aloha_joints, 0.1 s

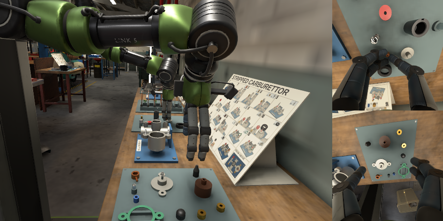R joints 14 4 89 40 -101 81, 481 -248 147, 0 0 -100, 0 -100 0, 99, tips 0 -59 145, 12 57 147, -12 57 147. L joints -10 2 73 -41 -76 -84, 468 224 43, 0 0 -100, 24 97 0, 0, tips 0 10 145, 12 -9 147, -12 -4 145. Torso joints 826. Base. Camera 388 -641 331, 8 96 -28, 100 -7 6
[-0.175, 0.041, 1.279, -0.721, -1.334, -1.459, 0.00, 0.000, 0.010, 0.145, 0.012, -0.009, 0.147, -0.012, -0.004, 0.145, 0.240, 0.074, 1.550, 0.690, -1.762, 1.416, 0.79, 0.000, -0.059, 0.145, 0.012, 0.057, 0.147, -0.012, 0.057, 0.147, 0.826, 0.000, 0.000, 0.000]

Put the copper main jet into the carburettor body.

[-0.229, -0.004, 1.398, -0.699, -1.407, -1.501, 0.00, 0.000, 0.006, 0.143, 0.012, -0.003, 0.145, -0.012, -0.004, 0.145, 0.240, 0.074, 1.551, 0.690, -1.763, 1.415, 0.79, 0.000, -0.059, 0.145, 0.012, 0.058, 0.146, -0.012, 0.058, 0.146, 0.826, 0.000, 0.000, 0.000]
